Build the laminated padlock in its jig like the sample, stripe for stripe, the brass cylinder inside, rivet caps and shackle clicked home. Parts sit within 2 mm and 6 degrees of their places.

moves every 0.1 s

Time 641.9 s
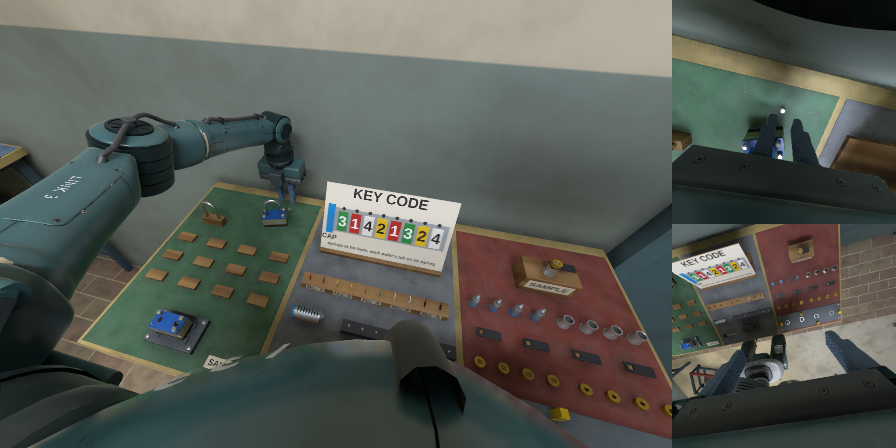C548 R572512288500600500597500474110e606484227 L461629388500600500596500473021e428550325 E514548

hold
hold
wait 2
L499500500
hold
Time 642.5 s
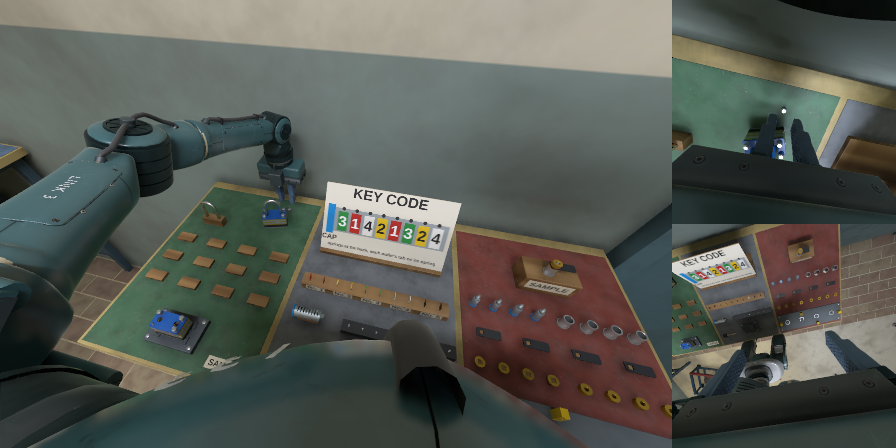C548 R572512288500600500597500474110e606484227 L460630388500600500596500473021e428550325 E514548

hold
L500501499
hold
hold
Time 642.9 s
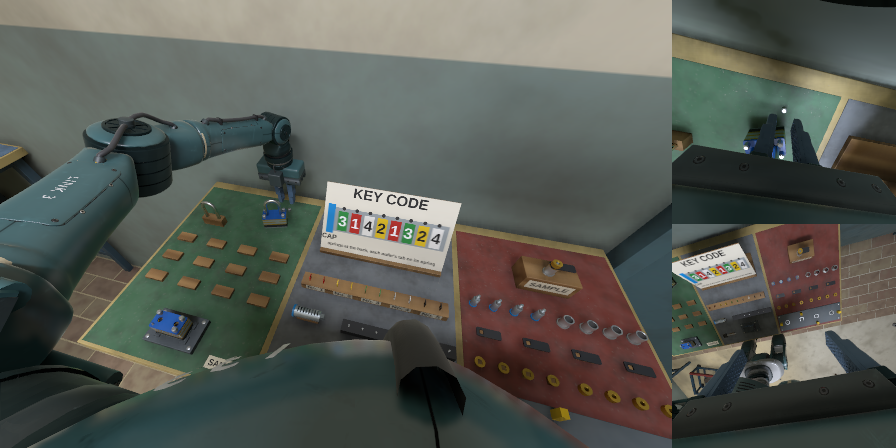C548 R572512288500600500597500474110e606484227 L460630387500600500596500473021e427550325 E514548

L500507501
L500515501
L500519501
L500518501
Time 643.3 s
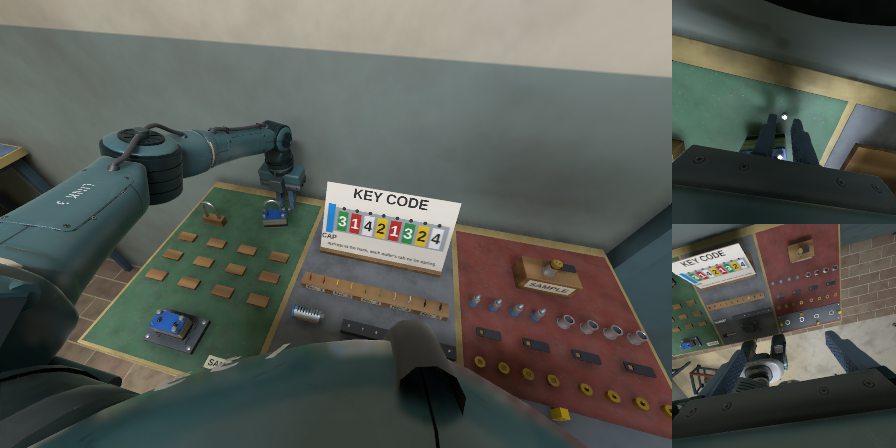C548 R572512288500600500597500474110e606484227 L460636388500600500596500473021e430553324 E514548

L500514500
L500509500
L500505500
hold
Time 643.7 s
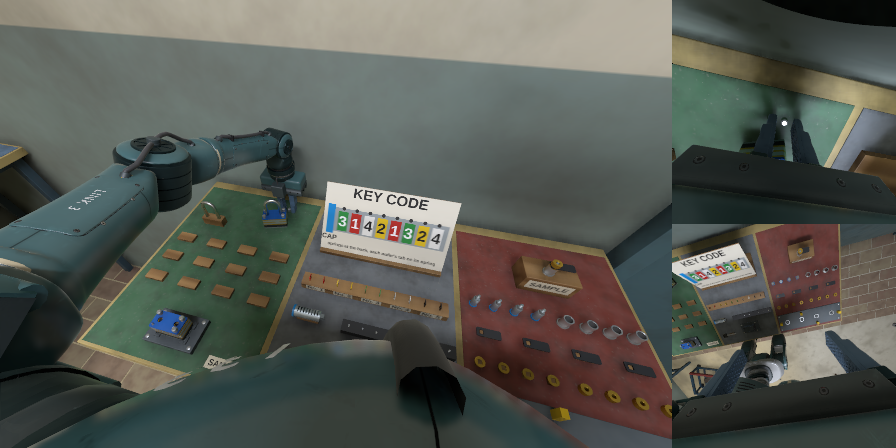C548 R572512288500600500597500474110e606484227 L460639388500600500596500473021e432556324 E514548

hold
hold
L500499500500500500479
hold
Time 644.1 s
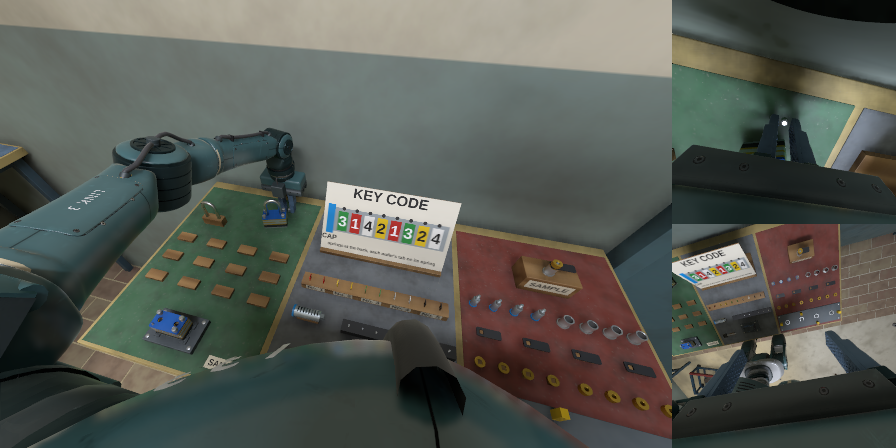C548 R572512288500600500597500474110e606484227 L460639388500600500596500473012e432556324 E514548

hold
hold
hold
hold
L499495499
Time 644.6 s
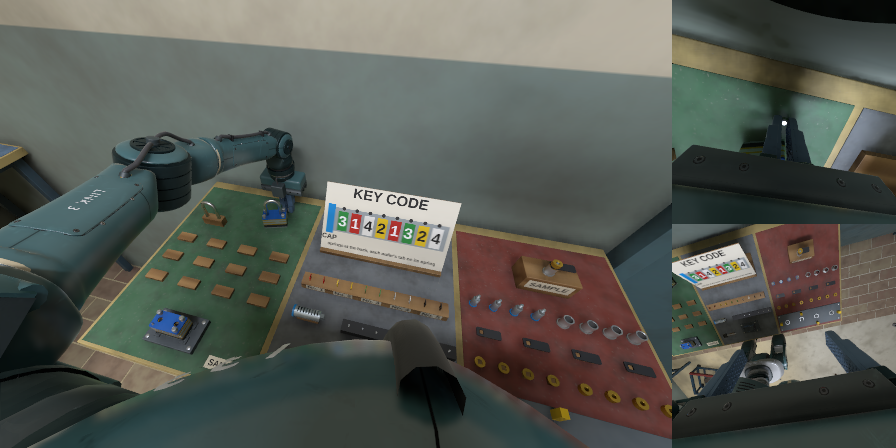C548 R572512288500600500597500474110e606484227 L460639388500600500596500473008e432556324 E514548

L499486498
L497473495e478479501
L494462491e470470499
L491455486
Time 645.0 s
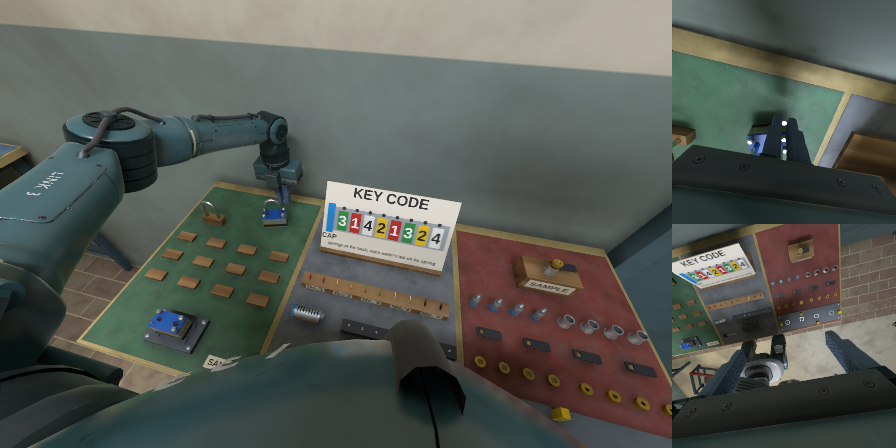C548 R572512288500600500597500474110e606484227 L458626385500600500596500473008e423548324 E514548

L490452483
L486460477
L480475467
Re500501500 L475490459e454487478
